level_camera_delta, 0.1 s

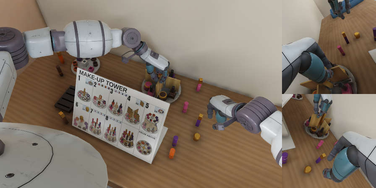R 277 755 426, -1 100 0, -19 0 98, 14, tips 22 34 153, 23 82 155, 9 54 93. L 74 784 667, 11 99 -4, -97 11 22, 0, tips 21 -49 152, 25 -69 154, 9 -55 79. Base. Camera 923, -1 80 60, 100 1 0

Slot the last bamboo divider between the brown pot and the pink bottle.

R500500500500500500499t500500500i500500500m500500500 L498500500500501501501t501488496i502512496m500501500
